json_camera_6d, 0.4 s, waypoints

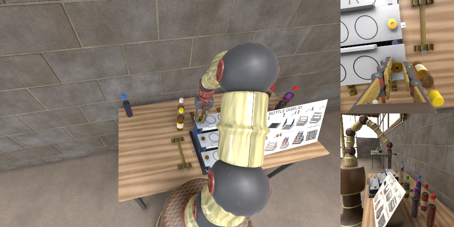R 179 34 935, 0 63 77, -99 9 -8, 22. Base. Camera 1714, 0 -63 -77
{"arm": {"position": [0.179, 0.034, 0.935], "rotation": [0.121, 0.768, -0.629, -0.993, 0.094, -0.076], "gripper": 0.022}, "base": [0.000, 0.000, 0.000]}

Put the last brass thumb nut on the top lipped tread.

{"arm": {"position": [0.179, 0.035, 0.937], "rotation": [0.122, 0.767, -0.630, -0.992, 0.095, -0.077], "gripper": 0.033}, "base": [0.000, 0.000, 0.000]}
